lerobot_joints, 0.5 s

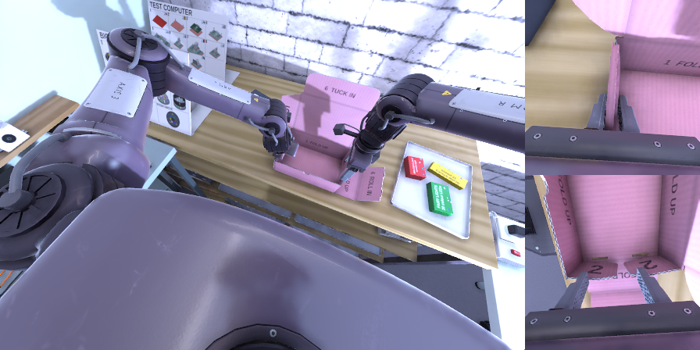R joints 104 25 -118 93 -68 12 67, 496 -114 84, -1 0 -100, 100 0 -1, 70. L joints 90 34 -116 106 -52 -37 156, 524 120 29, 53 0 -85, 0 -100 0, 16. Torso joints 759. Base. Head 24 62. Camera 106 27 601, 42 19 -89, 41 -91 0
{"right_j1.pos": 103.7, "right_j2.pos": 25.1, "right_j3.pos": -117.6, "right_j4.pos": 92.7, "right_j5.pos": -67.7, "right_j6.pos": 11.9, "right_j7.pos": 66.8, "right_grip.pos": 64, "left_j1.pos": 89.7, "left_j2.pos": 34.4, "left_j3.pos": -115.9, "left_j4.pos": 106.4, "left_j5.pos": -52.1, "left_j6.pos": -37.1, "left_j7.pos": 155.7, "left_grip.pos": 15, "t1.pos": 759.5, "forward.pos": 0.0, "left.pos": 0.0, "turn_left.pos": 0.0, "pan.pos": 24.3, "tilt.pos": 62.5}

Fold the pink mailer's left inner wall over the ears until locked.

{"right_j1.pos": 102.8, "right_j2.pos": 24.9, "right_j3.pos": -118.2, "right_j4.pos": 92.4, "right_j5.pos": -66.7, "right_j6.pos": 10.7, "right_j7.pos": 66.7, "right_grip.pos": 65, "left_j1.pos": 87.5, "left_j2.pos": 33.4, "left_j3.pos": -116.9, "left_j4.pos": 103.7, "left_j5.pos": -49.5, "left_j6.pos": -37.0, "left_j7.pos": 153.3, "left_grip.pos": 8, "t1.pos": 757.0, "forward.pos": 0.0, "left.pos": -0.2, "turn_left.pos": 0.0, "pan.pos": 24.3, "tilt.pos": 62.5}
